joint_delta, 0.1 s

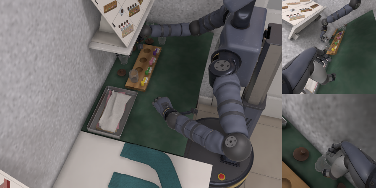R joints 38 17 -39 81 20 -57 21, 665 -94 72, 17 5 -98, 94 28 18, 45, tips 15 15 124, 24 75 125, 6 75 125, -10 42 56, -22 41 52. L joints 80 111 -117 138 129 -19 -75, 300 269 157, 21 -27 -94, -57 74 -35, 40, tips 15 -19 124, 21 -74 125, 4 -74 126, -13 -75 122, -28 -77 110. Torso joints 758. Base. Camera 67 1087 1372, 24 -57 -79, -94 -33 -5

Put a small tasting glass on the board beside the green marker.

R510503505523506471502485t501515498i499493499m500493498r499501499l500501499 L500500500500500500500499t500499500m500500500l500500500
